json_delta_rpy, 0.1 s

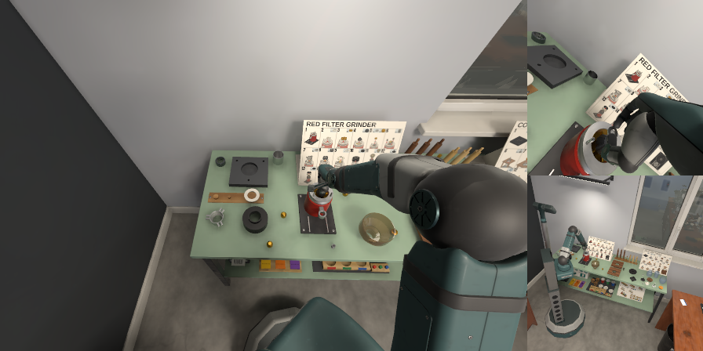R 438 428 174, 0 0 -100, 69 73 0, 6, tips 18 31 107, 18 60 109, 7 44 64. Base. Head 49 54. Camera -12 228 861, 38 44 -81, 76 -65 0

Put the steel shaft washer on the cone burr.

{"arm": {"position": {"x": 0.9, "y": -1.7, "z": -1.0}, "grip": 0.00}}
